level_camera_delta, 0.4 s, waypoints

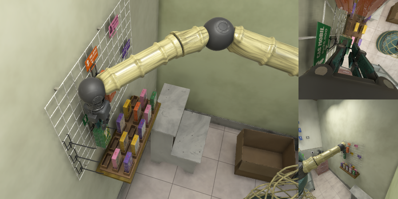R -186 914 620, -1 99 15, 95 5 -31, 14. Base. Camera 1301, 0 78 63, 100 0 0

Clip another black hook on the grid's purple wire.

R542481465511464520499
